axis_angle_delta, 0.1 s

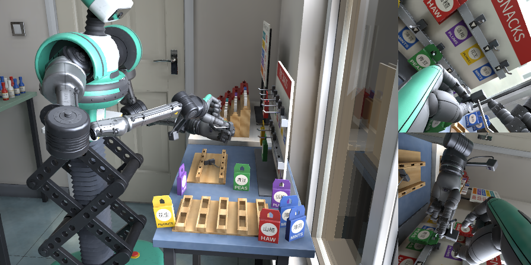R 476 -68 218, 76 41 -50, -41 90 12, 17, tips 15 24 124, 15 70 125, 6 43 74, -10 40 66, -21 39 60. L 498 -43 171, 45 -89 5, -89 -44 11, 0, tips 15 -40 124, 16 -55 125, 7 -45 63, -10 -43 56, -22 -42 51. Base. Camera 528 -1213 583, -11 94 -33, 99 11 0

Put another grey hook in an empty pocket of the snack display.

right position: 1.2 1.1 -1.4; rotation: 0.43 -0.74 -0.52 2.9; gripper: 1.7; thumb: 0.0 0.0 0.0; index: 0.0 0.0 0.0; middle: 0.0 0.0 0.0; ring: 0.0 0.0 -0.1; little: 0.0 0.0 0.0
left position: 0.0 0.0 0.0; thumb: 0.2 -1.0 -0.3; index: 0.2 1.0 -0.4; middle: 0.0 0.0 0.0; ring: 0.0 0.0 0.0; little: 0.1 0.1 0.0
base: 0.0 0.0 0.0
